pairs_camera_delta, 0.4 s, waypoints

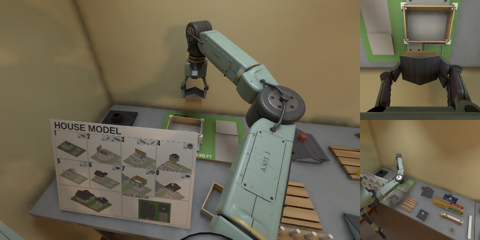R 64 -117 695, 0 74 67, -99 -11 12, 78. Base. Camera 1318, 0 -74 -67

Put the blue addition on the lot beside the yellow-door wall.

position x=+0 y=+0 z=-1 rotation rx=-0.3 ry=+0.2 rz=+0.4 grip=-9 | base forward=-2 left=+6 turn_left=+0.0
